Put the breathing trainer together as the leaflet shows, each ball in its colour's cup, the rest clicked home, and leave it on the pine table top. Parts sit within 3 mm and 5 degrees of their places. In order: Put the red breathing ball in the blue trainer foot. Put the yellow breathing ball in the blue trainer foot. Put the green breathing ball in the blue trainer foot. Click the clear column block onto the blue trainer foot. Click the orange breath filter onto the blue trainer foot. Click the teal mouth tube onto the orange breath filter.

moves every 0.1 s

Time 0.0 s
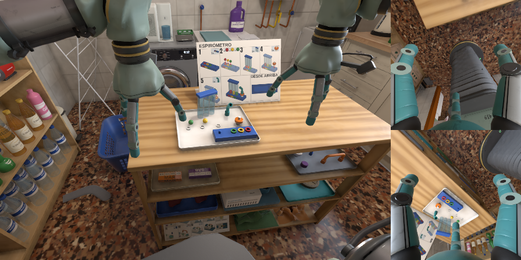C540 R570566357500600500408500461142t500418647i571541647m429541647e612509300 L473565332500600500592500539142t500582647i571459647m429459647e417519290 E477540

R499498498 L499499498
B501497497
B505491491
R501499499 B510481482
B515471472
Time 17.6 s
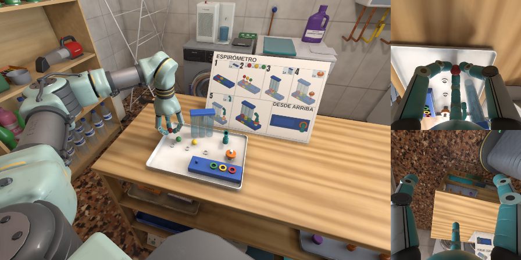C540 R646565244500600500416500554142t500418647i571541647m429541647e623509177 L475612380500600502471498596017t500516646i514492646m485492646e416557343 E533541

L508491443
L524491449499499500500
L540490457
L550490465
L554490470
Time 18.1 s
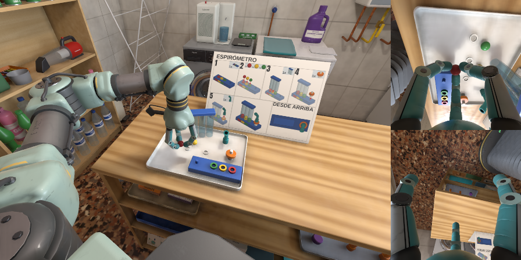C540 R646565244500600500416500554142t500418647i571541647m429541647e623509177 L489609360500600501470499596017t500516646i514492646m485492646e418557344 E533541

L555490472
L554489472499499500500
L554489471
L554489472
L554491473
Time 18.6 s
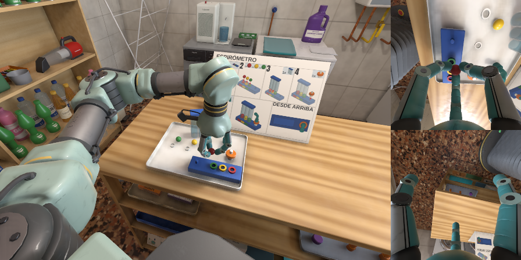C540 R646565244500600500416500554142t500418647i571541647m429541647e623509177 L514604347500600500470499595017t500516646i514492646m485492646e442557352 E533541

L549498475
L540507478
L525516486
L511520493
L502515499
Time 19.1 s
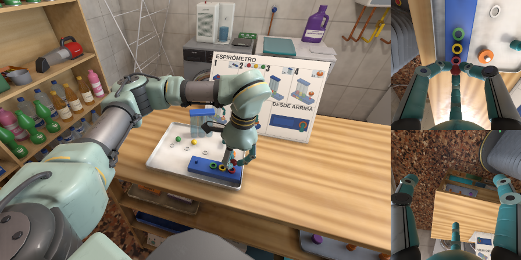C540 R646566244500600500416500554142t500418647i571541647m429541647e622509177 L528609341499600500469499595017t500516646i514492646m485492646e459560352 E533541

hold
L499500500500500499500
hold
hold
L498504500
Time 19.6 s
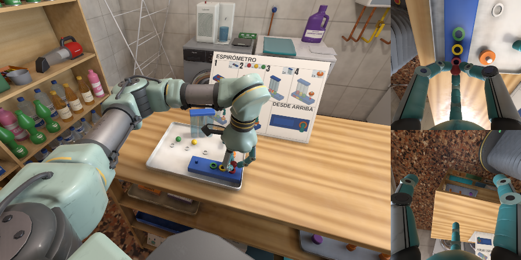C540 R646565244500600500416500554142t500418647i571541647m429541647e623509177 L528611340500600500469500595017t500516646i514492646m485492646e459562352 E533541

L498509500
L498512500
L498510500t500493497i491505495m509505495
Lt500498499i497502498m503502498
L499502500t500501500i501500500m499500500
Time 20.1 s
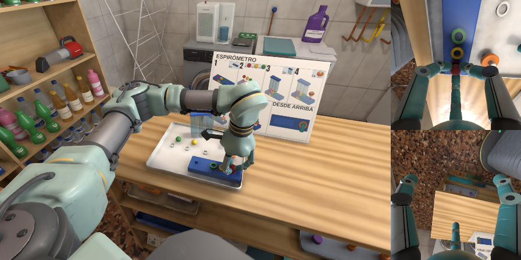C540 R646565244500600500416500554142t500418647i571541647m429541647e623509177 L528615341500600500469500595017t500516646i515491646m485491646e459564352 E533541

Lt500502500i502499500m498499500
Lt500503500i503498500m497498500
Lt500503500
Lt500503500
Lt500503500i502499500m498499500
L498497499
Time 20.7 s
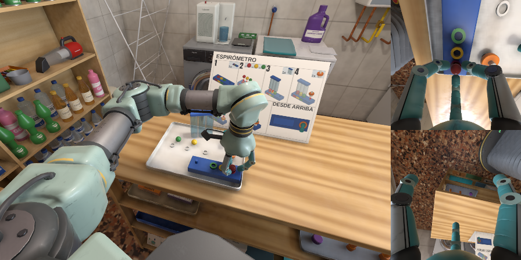C540 R646565244500600500416500554142t500418647i571541647m429541647e623509177 L528615341500600500469500595026t500521646i518489646m482489646e459565352 E533541

L498488499i501499501m499499501
L496477501500499500500
L487471509501495501500
L476473518503490503500
L464485527505485504500
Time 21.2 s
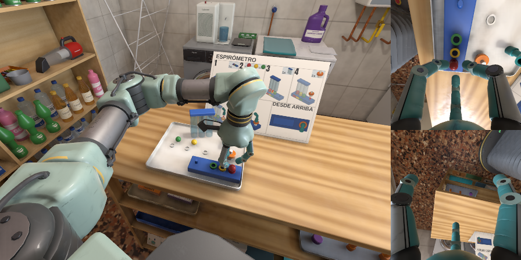C540 R646565244500600500416500554142t500418647i571541647m429541647e623509177 L524607344499600502464498593029t500522646i520488647m480488647e456558353 E533541

L458496532506483504500
L454503534506482504500
L454505535506482504500
L457505537507482503500
L462506540507482503500
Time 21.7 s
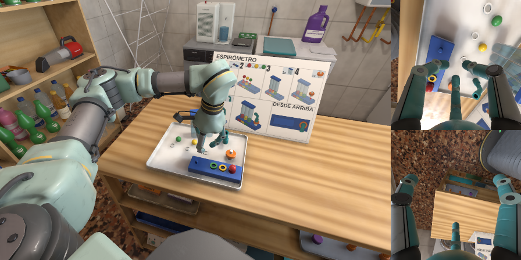C540 R646565244500600500416500554142t500418647i571541647m429541647e623509177 L505607359491599509441487579029t500522646i520488647m480488647e440556351 E533541

L474508544507483503500
L486513543506486502500t500501501i499501500m501501500
L495518532505491501500t500497499i495503498m505503498
L498521517503496501500t500499501i499501500m501501500
L499515505t500499500
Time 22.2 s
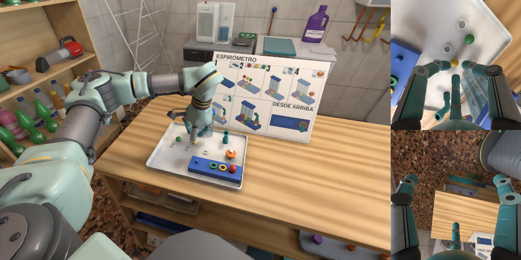C540 R646565244500600500416500554142t500418647i571541647m429541647e623509177 L498614375486598515427480565024t500521646i517490646m483490646e437558350 E533541

L499507500
hold
hold
hold
L500504499500499499500
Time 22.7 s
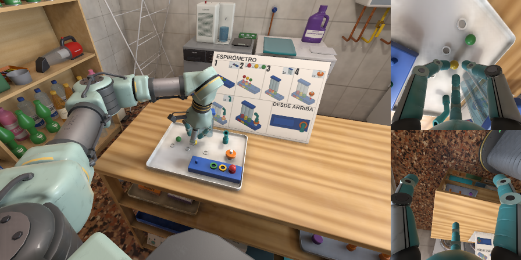C540 R646565244500600500416500554142t500418647i571541647m429541647e623509177 L498616376486598515427479565026t500521646i518489647m482489647e438559351 E533541

L499509499500497499500
L499513499500497498500
L499513500501497498500t500496500i496502500m504502500
L499510499t500495500i495503500m505503500
L499505499
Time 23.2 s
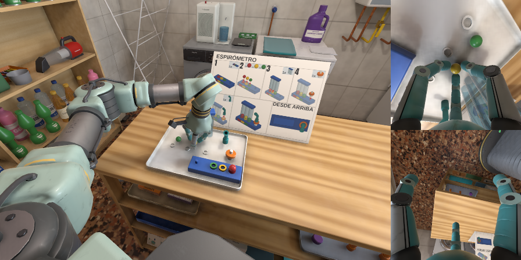C540 R646565244500600500416500554142t500418647i571541647m429541647e623509177 L498621375487598515424480562020t500518647i516491647m484491647e437563350 E533541

Li498501499m502501499
Lt500496498i495503497m506503497
Lt500492496i490506494m511506494
L500497499t500489494i487508492m513508492
L503489495500498499500i487508493
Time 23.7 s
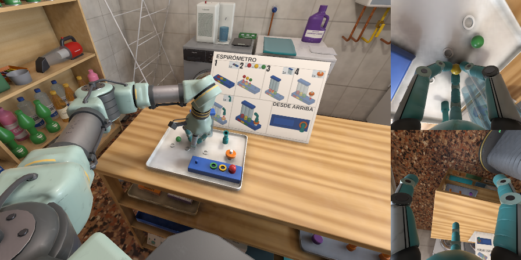C540 R646565244500600500416500554142t500418647i571541647m429541647e623509177 L498622375487598515424480562016t500517646i514492646m487492646e437564350 E533541

L507479488499496498500m512508493
L517475473497491496500i488507494m511508494
L527476459496486494500
L533479450495483493500
L535480448494482492500
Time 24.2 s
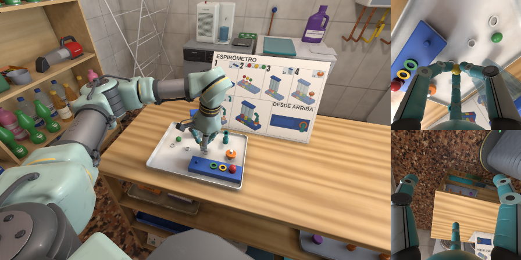C540 R646565244500600500416500554142t500418647i571541647m429541647e623509177 L507613363492599510414488550014t500516645i512493645m487493646e442562351 E533541

L534480448493482493500
L532483450493483493500e529504502
L524495462495487495500e522507501
L514508477497492497500e514513499
L506511490
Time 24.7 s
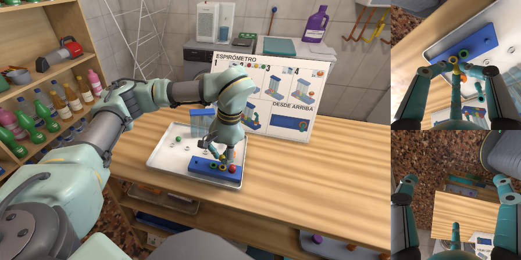C540 R646565244500600500416500554142t500418647i571541647m429541647e623509177 L520608343499600501405499530012t500516645i511493645m488494645e452565352 E533541

L501506497499499499500i491506495m510505495
hold
hold
hold
hold
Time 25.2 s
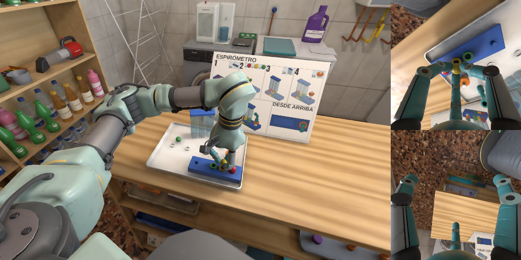C540 R646566244500600500416500554142t500418647i571541647m429541647e623509177 L521611343500600500404500529015t500517645i513492646m487493646e453567352 E533541

hold
Li489508493m511507493
L498499500
hold
L498499500
hold
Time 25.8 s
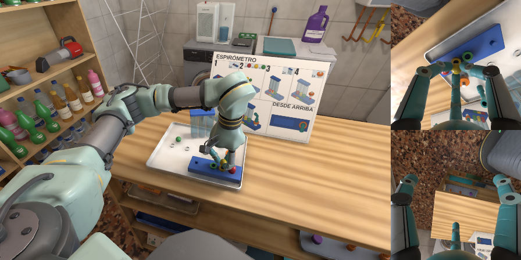C540 R646566244500600500416500554142t500418647i571541647m429541647e623509177 L521611343500600500404500529016t500517646i513492646m487492646e453567352 E533541

hold
L499503500
L499508500t500490496i490509494
L499510500
L499509499t500492497i492507496m508506496
L499505499t500497499i497502499m503502499
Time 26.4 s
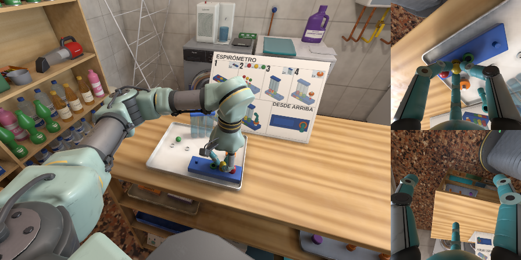C540 R646566244500600500416500554142t500418647i571541647m429541647e623509177 L521614343500600500404500529016t500518646i514493646m487493646e453569351 E533541

Lt500500499i500499500m499499500
L499500500t500502500i501498500m498499500
Lt500503499i502498499m497498499
L499499500t500504500i503498500m496498500
Lt500504500i506497500m495497500
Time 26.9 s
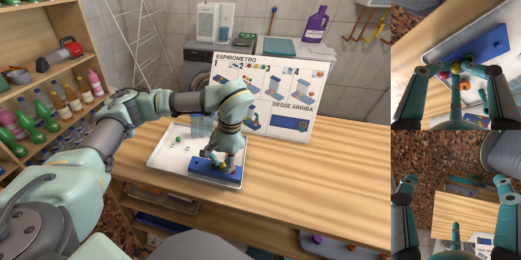C540 R646566244500600500416500554142t500418647i571541647m429541647e623509177 L521615343500600500404500529022t500520646i515491646m484491646e453570351 E533541

hold
hold
Lm498499501
L499497500t500501501
L498486500
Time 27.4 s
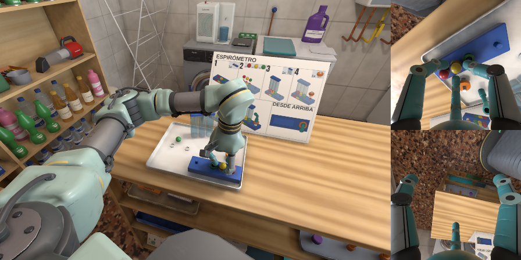C540 R646566244500600500416500554142t500418647i571541647m429541647e623509177 L521614343500600500404500529032t500524646i521488646m479488647e453569351 E533541

L495475501500499500500
L480471505500497500500
L463476509499495500500
L448488515500494500500
L440498517500493500500
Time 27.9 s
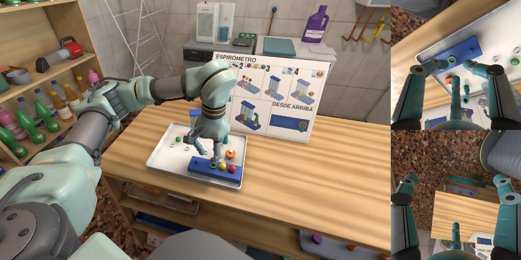C540 R646566244500600500416500554142t500418647i571541647m429541647e623509177 L508605347500600500403500523033t500525647i521488646m479488647e442563351 E533541

L437504518500492500500
L437506518499492500500
L439506522500492500500
L444506528500492501500
L462505540500492500500
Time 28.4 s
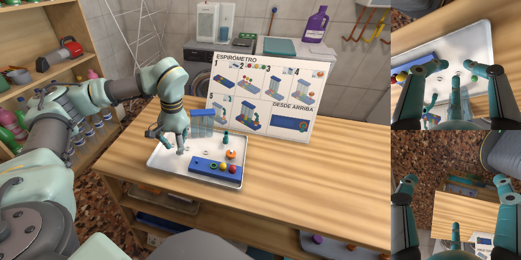C540 R646565244500600500416500554142t500418647i571541647m429541647e623509177 L481608357500600500401500511033t500525647i521488646m479488647e416563343 E533541

L482505551500493500500
L502507557500494500500
L512510555501496501500
L512517538
L507521520
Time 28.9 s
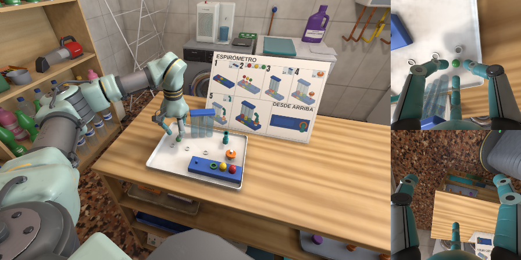C540 R646566244500600500416500554142t500418647i571541647m429541647e623509177 L482614379500600499400500504033t500525647i521488646m479488647e420563345 E533541

L502516505
L500507500
hold
hold
hold
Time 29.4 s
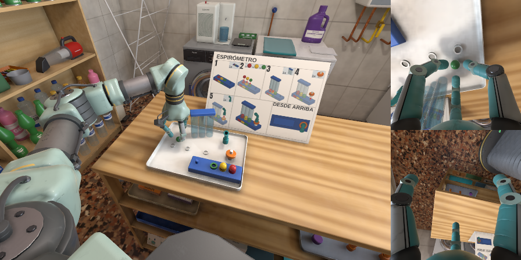C540 R646565244500600500416500554142t500418647i571541647m429541647e623509177 L482617380500600500400500504033t500525647i521488646m479488647e422566345 E533541

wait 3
L500499498
hold
L500499499
hold
hold
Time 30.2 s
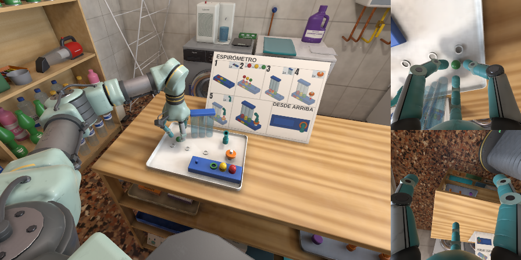C540 R646565244500600500416500554142t500418647i571541647m429541647e623509177 L483617380500600500400500504033t500525647i521488646m479488647e422566345 E533541

L499503499
L500508499
L500512499500499500500
L500511500t500495500i497502500m504502500
L499508500t500494500i491505500m509505500
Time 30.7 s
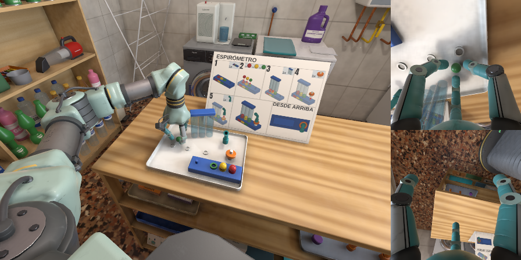C540 R646565244500600500416500554142t500418647i571541647m429541647e623509177 L483621380500600500400500503031t500524647i520488646m479488647e422568345 E533541

Lt500494500m505503500
L499501499t500494500i496503500m505503500
Lt500498499i499501499m503502499
Lt500494497i494504496m509505496
L500498499t500491495i488507493m513507493
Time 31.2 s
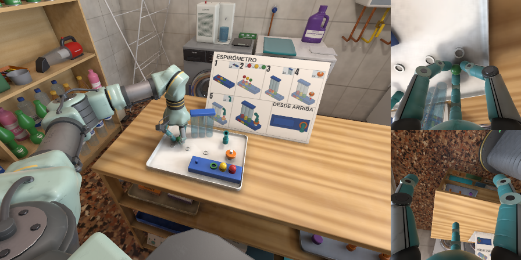C540 R646565244500600500416500554142t500418647i571541647m429541647e623509177 L483622380500600500400500503018t500518647i515492646m485492647e422568345 E533541

L499487497t500493496i491505495m510506494
L498476492500501500500t500493497
L493472476500502499500
L491475459500504500500m509505495
L500480448500506500500
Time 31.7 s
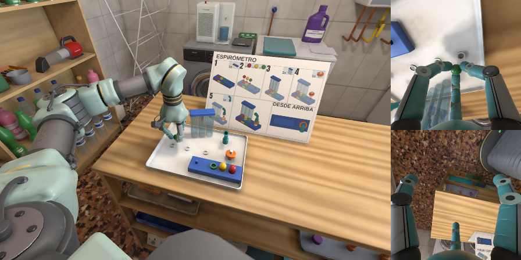C540 R646565244500600500416500554142t500418647i571541647m429541647e623509177 L481614373500600500400500505017t500518646i514492646m486492646e417565343 E533541

L516482447499508500500t500492496i490505495m510506495
L535484455499509500500t500491496i489506494m512507494
L549484464499510500500t500490495i487507493m513507493
L555485469499510500500
L555486471500509500500t500493497i492504496m509505495
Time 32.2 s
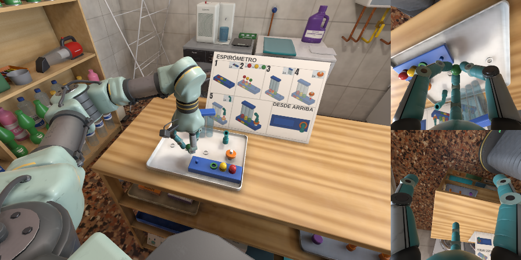C540 R646566244500600500416500554142t500418647i571541647m429541647e623509177 L497607354500600500402500519017t500517646i514492646m486492646e428563348 E533541

L550492472500508500500
L544500476500508500500
L529512484
L514518492
L503515498
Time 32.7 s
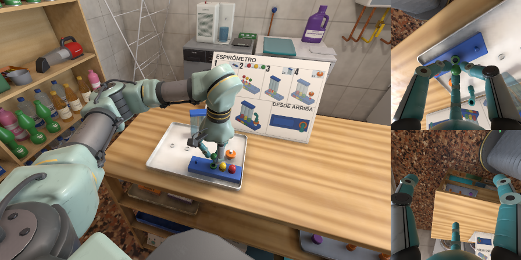C540 R646566244500600500416500554142t500418647i571541647m429541647e623509177 L514609345499600500404499528017t500517646i514492646m486492646e446565352 E533541

L499507499
L498501500500501499500
hold
hold
L499504499
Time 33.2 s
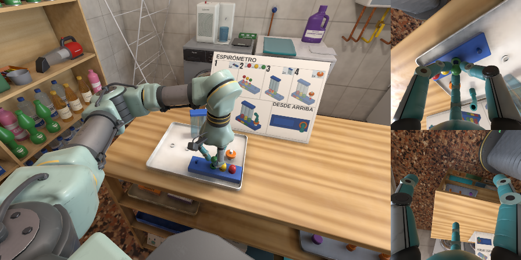C540 R646565244500600500416500554142t500418647i571541647m429541647e623509177 L514611345500600500404500529017t500517646i514492646m486492646e445567351 E533541

L499509499
L499512499
L499510500t500495498i493504497m507504497
L499506500t500498499i498501499m502501499
Lt500501500i501500500m499500500
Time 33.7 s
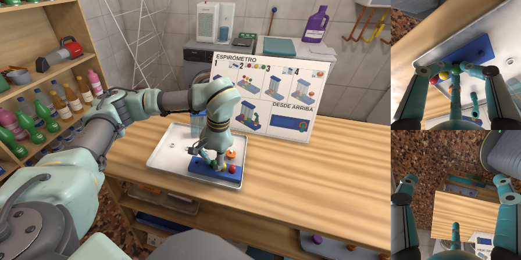C540 R646566244500600500416500554142t500418647i571541647m429541647e623509177 L514615345500600500404500529018t500518646i514491646m486491646e445570351 E533541

Lt500502500i502499500m498499500
Lt500503500i503498500m497499500
Lt500503500m497498500
Lm497498500
Li502499500
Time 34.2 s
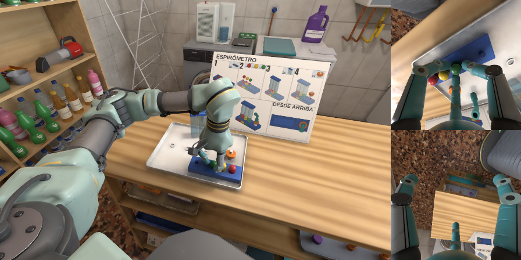C540 R646566244500600500416500554142t500418647i571541647m429541647e623509177 L514615345500600500404500529026t500522646i518489646m482489646e445570351 E533541

L499497499t500501500
L499487500i502499500m499500500
L499474501500499500500t500501500m499500500
L497460505500498500500
L495453511500497500500t500503500i503499500m497498500
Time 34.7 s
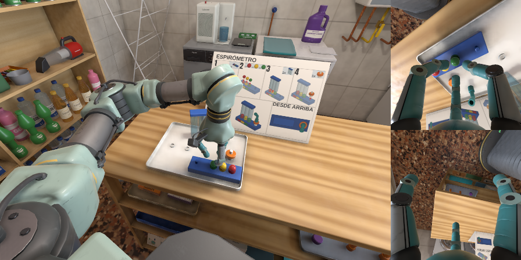C540 R646566244500600500416500554142t500418647i571541647m429541647e623509177 L514606346500600500404500528030t500523646i520488646m480489647e446565351 E533541

L490453523500494500500
L486458535500491500500t500504500i504498500m496498500
L481468547500488500500t500503500
L479476554500486500500t500504500i504498500m496498500
L478482557500485500500t500504500m497498500
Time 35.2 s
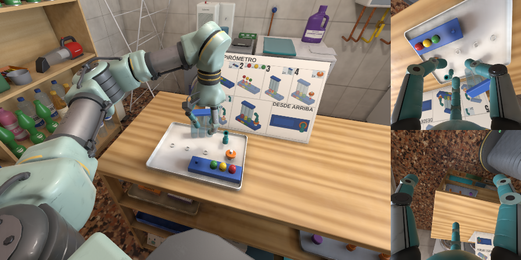C540 R646565244500600500416500554142t500418647i571541647m429541647e623509177 L507590365500600499401500512041t500528646i525486646m475486647e441552351 E533541

L477484558501485500500t500504500i504498500m496498500
L478488557501485500500t500504500i503498500m497498500
L479493553501486500500
L485505537501490500500
L492515520501495500500
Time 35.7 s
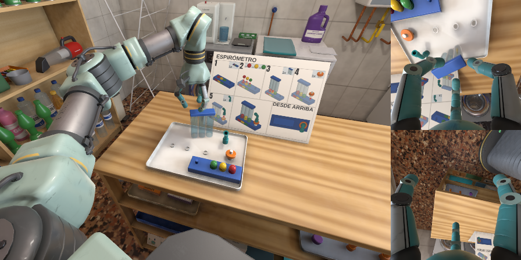C540 R646565244500600500416500554142t500418647i571541647m429541647e623509177 L499588387500600499400500491049t500533646i528484646m472484647e441546351 E533541

L497515506501498500500
L498508501
L499501499
hold
hold
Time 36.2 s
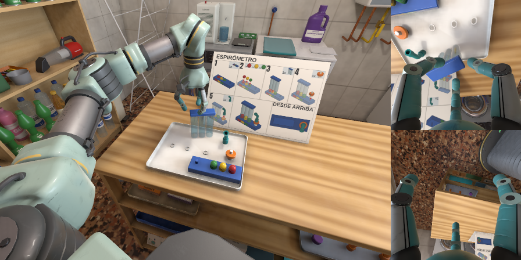C540 R646565244500600500416500554142t500418647i571541647m429541647e623509177 L498591388500600500400500490049t500533646i528484646m472484647e440549351 E533541

L500504499
L499509499
L499512499
L499512499t500496500i497501500m504502500
L499508500t500488500i490505500m510506500
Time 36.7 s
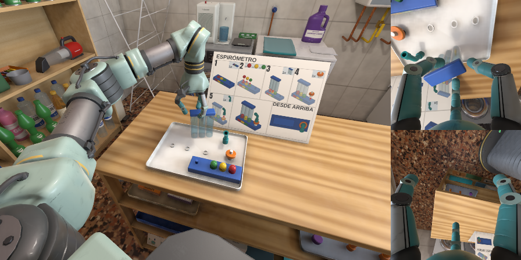C540 R646565244500600500416500554142t500418647i571541647m429541647e623509177 L498596388500600500400500490046t500531646i527484646m473485647e440552351 E533541

L499505499m510506500
L499501499t500489500i490506500m509505500
Lt500496498i493505497m508505496
Lt500486492i480511488m521512487
Lt500477486i470517479m531517478
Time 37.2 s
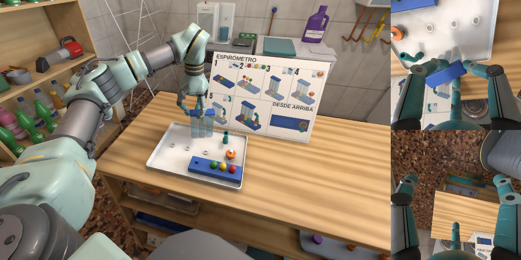C540 R646565244500600500416500554142t500418647i571541647m429541647e623509177 L498597388500600500400500490031t500523646i521489646m479489646e440553351 E533541

Lt500476487m531516479
Lt500478488
hold
L499496499i470515481
L499487499
L499475499500501500500
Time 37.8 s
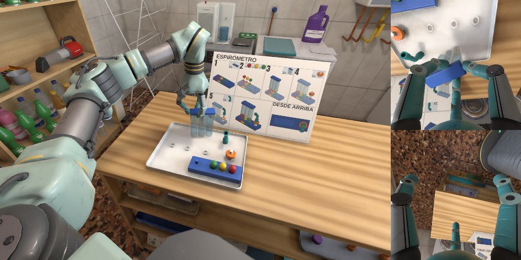C540 R646565244500600500416500554142t500418647i571541647m429541647e623509177 L498595388500600500400500490029t500521645i521489646m479489646e440552351 E533541

L501461495500502500500
L504454488500503500500
L508456475500506500500
L512464462500509500500
L516479451500512500500
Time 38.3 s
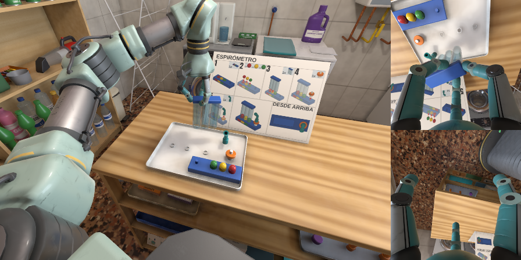C540 R646565244500600500416500554142t500418647i571541647m429541647e623509177 L502577378500600500400500499029t500521645i521489646m479489646e441541350 E533541

L518490446500513500500
L520499443500514500500
L520502442499515500500m531514480
L520505441499515500500
L518507445499514500500
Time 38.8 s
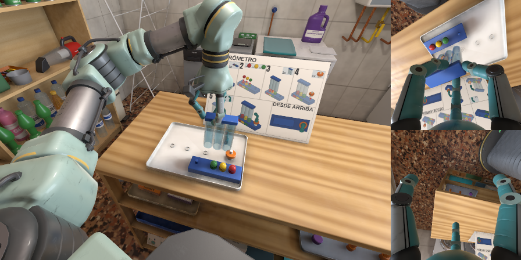C540 R646565244500600500416500554142t500418647i571541647m429541647e623509177 L511577353500600500402500522029t500521645i521489646m480489646e444542351 E533541

L513512460500510500500
L507517477
L502514491499502499500
Lt500480489i469514480
L498501500
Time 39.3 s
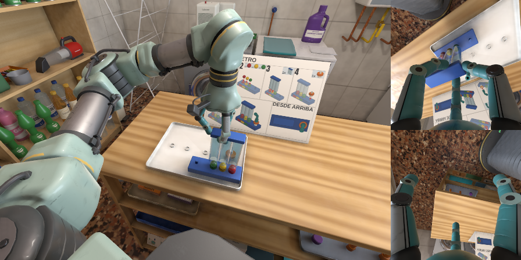C540 R646566244500600500416500554142t500418647i571541647m429541647e623509177 L514583345500600500404500528029t500521645i521488646m480489646e448547352 E533541

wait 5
L498499500
hold
hold
hold
L498504500500500498500t500481490m532514479e495504500
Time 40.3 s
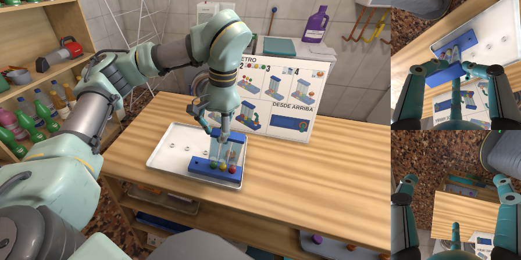C540 R646566244500600500416500554142t500418647i571541647m429541647e623509177 L514583345500600500404500528029t500521644i521488646m479489646e448547352 E533541

L498510500499500496500
L497515500
L498516500
L499515500
L499513499
